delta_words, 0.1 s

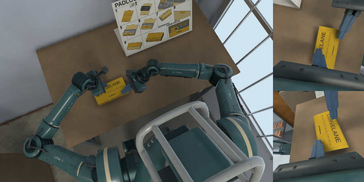R -52 981 296, -65 68 -34, -42 5 90, 0. L -150 955 323, 29 92 24, 41 11 -91, 0. Base. Camera 1030, 1 96 29, 100 -1 0

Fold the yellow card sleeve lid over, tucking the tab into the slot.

R right 1 down 4 tipaway 0 open 1 L up 1 B500500500
